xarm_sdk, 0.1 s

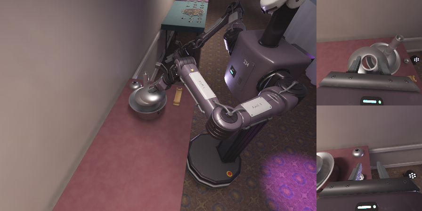R 399 -543 260, 76 -31 -58, -38 -92 0, 46. L 560 -72 388, 60 -37 -71, -53 -85 0, 49. Base. Camera 591 591 984, -6 -66 -75, -99 11 -2
right.set_servo_cartesian([399.2, -542.5, 260.2, 179.9, -54.8, -22.2])
right.set_gripper_position(352)
left.set_servo_cartesian([559.6, -71.9, 387.8, -179.7, -45.1, -32.3])
left.set_gripper_position(380)
base.move(0.0, 0.0, 0.0)

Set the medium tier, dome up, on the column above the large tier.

right.set_servo_cartesian([399.3, -542.7, 260.1, 179.9, -54.8, -22.2])
left.set_servo_cartesian([567.4, -109.9, 424.8, -179.6, -45.5, -34.9])
left.set_gripper_position(304)
base.move(0.0, 0.2, 0.0)
